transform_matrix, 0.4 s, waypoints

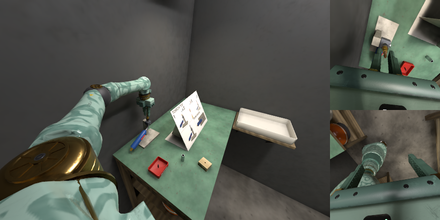R 314 -266 1237, 0 0 -100, 0 -100 0, 110. L 439 633 1074, 2 -2 -100, 35 -94 2, 17. Base. Head 48 31. Camera 95 67 1504, 57 63 -52, 74 -67 0
right matrix: 1.000 -0.001 -0.001 0.314 -0.001 -1.000 0.000 -0.266 -0.001 0.000 -1.000 1.237; gripper: 0.110
left matrix: 0.936 0.352 0.023 0.439 0.352 -0.936 -0.017 0.633 0.016 0.024 -1.000 1.074; gripper: 0.017
base: 0.000 0.000 0.000
head: 0.838 0.548

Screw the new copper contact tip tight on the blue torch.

right matrix: 1.000 -0.001 0.000 0.314 -0.001 -1.000 0.000 -0.266 0.000 0.000 -1.000 1.237
left matrix: 0.935 0.353 0.024 0.438 0.353 -0.935 -0.015 0.634 0.017 0.022 -1.000 1.074; gripper: 0.005
